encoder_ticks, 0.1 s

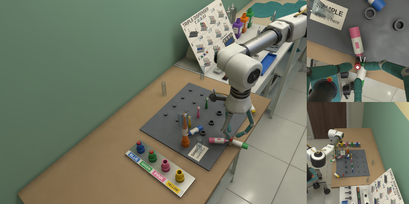R joints 78 78 -84 122 -96 86 -10, 370 -305 924, 0 0 -100, -58 -81 0, 26, tips 0 -19 200, 17 10 199, -17 10 199. Torso joints 380. Base. Camera 452 269 1610, 25 -70 -67, -96 -24 -11
2939,2930,1093,3435,953,3029,1935,26,0,-19,200,17,10,199,-17,10,199,380,0,0,2048

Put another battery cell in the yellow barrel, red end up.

2921,2927,1084,3428,936,3007,1928,26,0,-19,200,17,9,199,-17,10,199,380,0,0,2048
